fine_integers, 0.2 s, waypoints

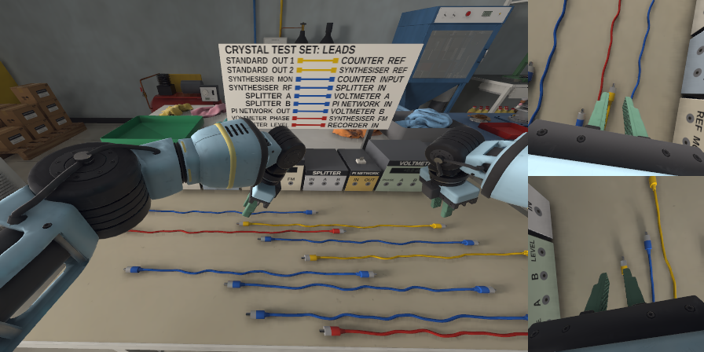R 583 -490 67, 3 -42 -91, -100 -6 -1, 24. L 584 44 67, 1 43 -91, 100 -1 0, 24. Base. Head 0 37. Camera 226 -1 444, 80 0 -60, 0 -100 0
58299,-49006,6719,20512,-19243,4577,2397,58412,4406,6727,-19920,-19672,-4453,2377,0,0,0,-17,6400

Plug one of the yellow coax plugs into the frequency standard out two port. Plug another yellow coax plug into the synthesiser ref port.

58283,-48966,6790,20464,-19178,4647,2397,58511,4529,6720,-19968,-19673,-4490,2377,1,-4,0,3,6416
